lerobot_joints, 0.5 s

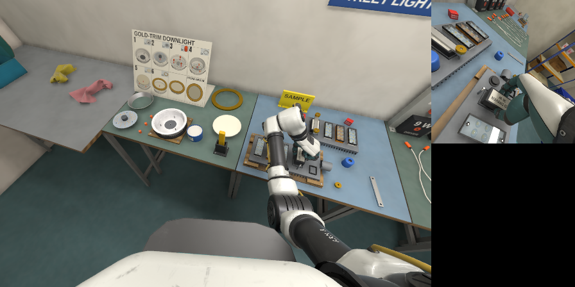R joints 27 -1 69 -37 -104 99, 477 -332 70, 0 0 -100, -26 -96 0, 33, tips 15 23 124, 23 71 126, 6 71 125, -11 43 56, -22 42 50. Torso joints 437. Base. Camera 65 1 709, 57 4 -82, 7 -100 0
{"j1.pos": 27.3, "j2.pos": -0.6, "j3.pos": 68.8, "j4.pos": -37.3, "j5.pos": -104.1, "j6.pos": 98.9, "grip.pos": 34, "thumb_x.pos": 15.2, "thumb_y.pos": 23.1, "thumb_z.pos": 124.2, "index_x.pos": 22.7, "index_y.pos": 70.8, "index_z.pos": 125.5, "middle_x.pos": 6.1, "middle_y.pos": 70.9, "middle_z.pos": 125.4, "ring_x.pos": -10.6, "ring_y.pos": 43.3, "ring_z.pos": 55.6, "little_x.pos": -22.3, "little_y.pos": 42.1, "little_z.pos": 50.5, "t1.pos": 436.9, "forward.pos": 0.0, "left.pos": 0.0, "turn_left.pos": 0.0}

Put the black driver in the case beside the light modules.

{"j1.pos": 25.2, "j2.pos": 0.8, "j3.pos": 73.3, "j4.pos": -32.4, "j5.pos": -102.6, "j6.pos": 99.1, "grip.pos": 19, "thumb_x.pos": 16.9, "thumb_y.pos": 40.9, "thumb_z.pos": 119.5, "index_x.pos": 21.7, "index_y.pos": 60.6, "index_z.pos": 123.4, "middle_x.pos": 5.6, "middle_y.pos": 62.9, "middle_z.pos": 122.5, "ring_x.pos": -10.8, "ring_y.pos": 43.6, "ring_z.pos": 55.5, "little_x.pos": -21.6, "little_y.pos": 41.2, "little_z.pos": 50.9, "t1.pos": 436.9, "forward.pos": 0.0, "left.pos": 0.0, "turn_left.pos": 0.0}
